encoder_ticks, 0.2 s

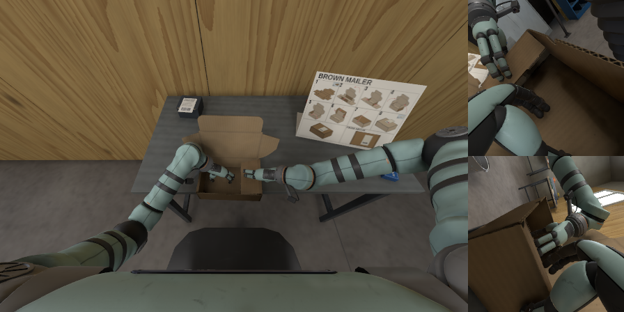R joints 69 57 -110 116 -42 -24 94, 378 -83 862, 45 24 -86, 3 96 29, 56, tips 13 7 105, 18 75 105, 3 75 105. L joints 20 13 -23 95 83 -102 -28, 378 52 814, 0 -1 -100, 4 100 -1, 60, tips 12 -2 105, 18 -75 105, 4 -75 105. Torso joints 309. Base. Head 0 53. Camera 94 -2 1426, 56 0 -83, 0 -100 0
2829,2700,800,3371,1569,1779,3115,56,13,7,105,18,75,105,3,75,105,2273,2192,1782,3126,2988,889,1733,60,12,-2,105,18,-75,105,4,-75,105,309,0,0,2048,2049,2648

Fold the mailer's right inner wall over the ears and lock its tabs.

2900,2657,725,3365,1693,1730,3058,29,14,25,103,18,62,105,3,69,105,2269,2188,1786,3107,2982,901,1709,59,12,-5,105,18,-76,105,4,-75,105,309,0,0,2048,2048,2648
